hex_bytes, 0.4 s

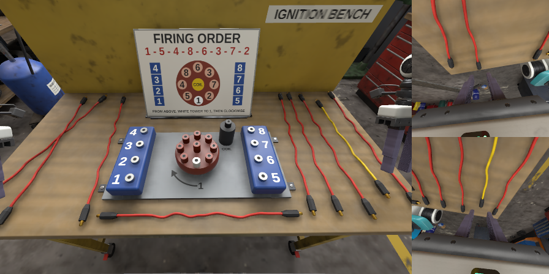R 516 403 231, 2 81 -58, 100 0 5, 38. L -533 405 156, -2 76 -65, 100 0 -3, 38. Base. Head 0 50. Camera 487, 0 77 64, 100 0 0

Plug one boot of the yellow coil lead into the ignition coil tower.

8378028CA7FF80E800B3A800800800800800800B42800800800800800
